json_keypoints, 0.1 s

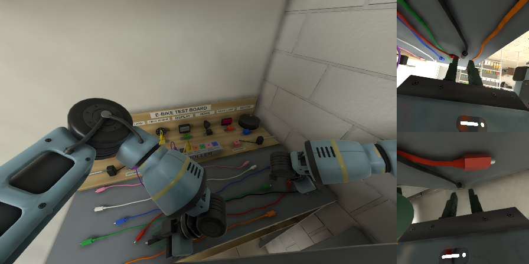R 363 -476 33, -12 -82 -57, 99 -15 1, 27. L 239 113 32, -6 77 -63, -100 -7 0, 23. Base. Head -4 40. Camera 135 -6 523, 76 -5 -64, -7 -100 0
{"right": {"points": [377.3, -378.2, 100.8, 339.8, -472.6, 32.7, 386.5, -479.6, 33.0]}, "left": {"points": [245.7, 20.6, 108.3, 217.5, 111.8, 32.5, 260.6, 114.9, 32.5]}, "base": [0.0, 0.0, 0.000], "head": [-0.069, 0.697]}

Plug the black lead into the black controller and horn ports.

{"right": {"points": [375.9, -383.1, 92.8, 338.4, -477.6, 24.7, 385.1, -484.5, 25.0]}, "left": {"points": [245.1, 25.7, 100.3, 216.9, 116.9, 24.5, 260.0, 120.0, 24.5]}, "base": [-0.1, 0.0, 0.000], "head": [-0.071, 0.695]}
